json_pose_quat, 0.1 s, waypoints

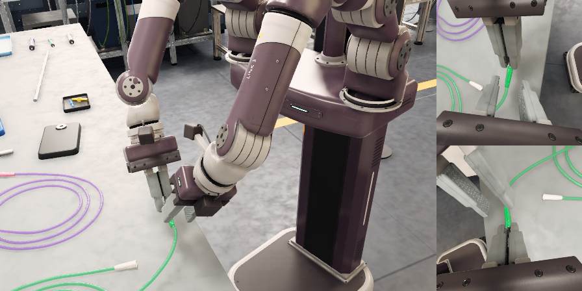R 531 68 62, 16 51 -85, 96 -29 1, 8. L 534 120 75, 20 -55 -81, -89 24 -38, 34. Base. Camera 839 616 570, -54 -66 -53, -76 65 -4
{"right": {"position": [0.531, 0.068, 0.062], "rotation": [0.163, -0.770, -0.574, -0.224], "gripper": 0.008}, "left": {"position": [0.534, 0.120, 0.075], "rotation": [0.079, 0.540, -0.784, 0.296], "gripper": 0.034}, "base": [0.000, 0.000, 0.000]}

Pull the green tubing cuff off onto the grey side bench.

{"right": {"rotation": [0.164, -0.769, -0.575, -0.225], "gripper": 0.000}, "left": {"position": [0.536, 0.115, 0.068], "rotation": [0.075, 0.546, -0.779, 0.298], "gripper": 0.024}, "base": [0.001, 0.000, 0.001]}
